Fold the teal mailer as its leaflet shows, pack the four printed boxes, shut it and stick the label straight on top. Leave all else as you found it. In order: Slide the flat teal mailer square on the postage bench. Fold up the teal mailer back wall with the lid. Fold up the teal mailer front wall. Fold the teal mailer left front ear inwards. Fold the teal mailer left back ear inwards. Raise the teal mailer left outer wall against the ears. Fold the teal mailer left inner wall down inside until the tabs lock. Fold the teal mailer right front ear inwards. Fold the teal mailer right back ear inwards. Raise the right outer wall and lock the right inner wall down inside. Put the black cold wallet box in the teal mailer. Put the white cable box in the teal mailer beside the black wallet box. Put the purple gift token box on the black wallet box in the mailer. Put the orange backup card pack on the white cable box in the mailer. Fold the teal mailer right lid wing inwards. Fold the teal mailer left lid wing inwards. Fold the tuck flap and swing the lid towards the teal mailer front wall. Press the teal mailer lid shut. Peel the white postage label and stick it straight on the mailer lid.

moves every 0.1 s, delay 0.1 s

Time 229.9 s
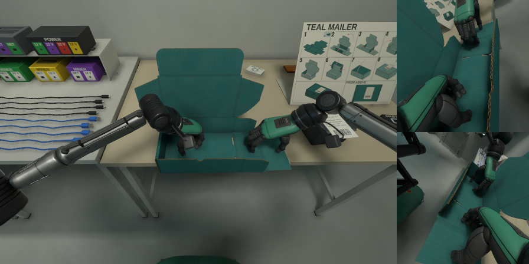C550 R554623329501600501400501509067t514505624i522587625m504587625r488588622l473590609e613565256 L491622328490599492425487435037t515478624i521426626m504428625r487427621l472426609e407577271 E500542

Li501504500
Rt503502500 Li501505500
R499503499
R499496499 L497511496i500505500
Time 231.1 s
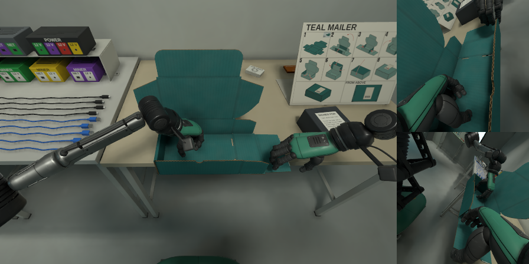C550 R565618306488599505401488511067t515506624i521587626m504587625r488588622l473590609e626542234 L492622328491599492425488435035t515478624i521429625m504428625r487427621l472426609e406577271 E500542

R489505453502502510500 Li501503500
R476507466501502507500
R466508483 Li500502500
R476506508500499498500
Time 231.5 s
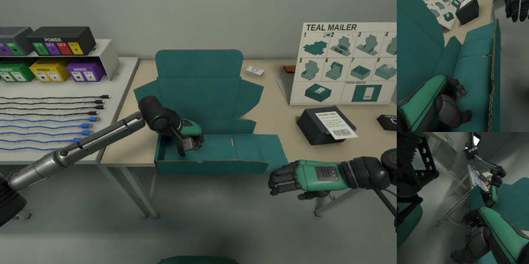C550 R555621291479597508403478513067t515506624i521587626m504587625r488588622l473590609e627532230 L492622328491599492425488435035t515478624i521428625m504428625r487427621l472426609e407577271 E500542

R494501530501498492500
R503499540503497489500
R502498541505496489500 Li501503501
R493498540506495489500l499500500
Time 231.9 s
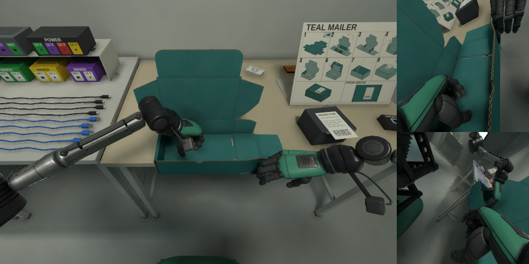C550 R554621305491599511401490508067t515506624i521587626m504587625r488588622l474590609e625548235 L492622328491599492425488435035t515478624i521428625m504428625r487427621l472426609e406577271 E500542

R484498538506495490500e485536528 Li501502501
R474499533505494493500l498501500
R468499526502494497500
R463499518497495499500
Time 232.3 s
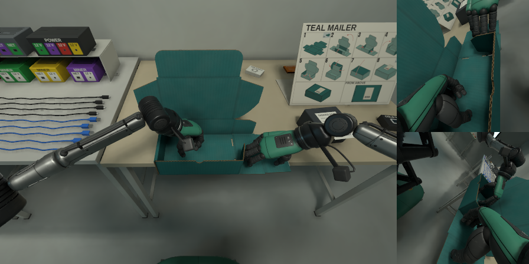C550 R545621319500599517400500499066t515506624i521587626m505587625r488588622l472590609e617563248 L492622328491599492425488435035t515478624i521429626m504428625r487427621l472426609e406577271 E500542

R460498511494496499500m499501500
R459497501493498499500
R463497494493499500500 Li501500500
R477498494495500500500
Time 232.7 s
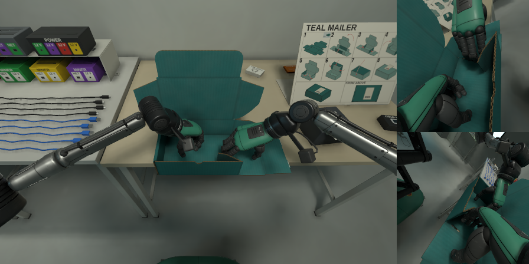C550 R529620320500600507400500496066t515506624i521587626m504588625r488588622l472590609e607571259 L492622328491599492425488435034t515478624i521430625m504428625r487427621l472426609e407577271 E500542

R494498498498500500500 Li500499500
R517488504503500500500i500501499
R533474509507500501500
R533461507506500501500 Li500499501
